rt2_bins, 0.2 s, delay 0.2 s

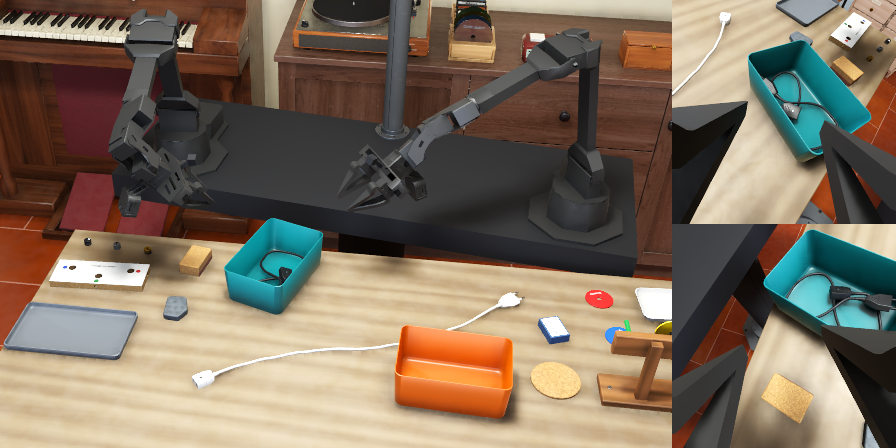R 421 -261 189, -44 54 -72, 78 63 -1, 50. L 363 16 192, 50 -64 -59, -79 -61 -1, 50. Camera 1724 316 1137, -79 -19 -58, -25 97 2

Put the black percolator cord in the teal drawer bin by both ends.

0 128 128 128 128 129 127 60 128 128 128 128 128 128 63
